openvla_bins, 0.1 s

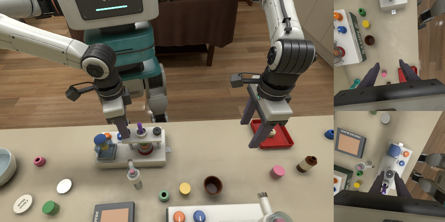R -138 60 599, 4 65 76, -25 -73 64, 38. L 246 64 548, 4 65 76, -2 -76 65, 72. Base. Camera 663, -4 -65 -76

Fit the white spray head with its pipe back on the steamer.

129 127 123 127 114 111 75 128 128 128 128 128 128 144 128 128 128
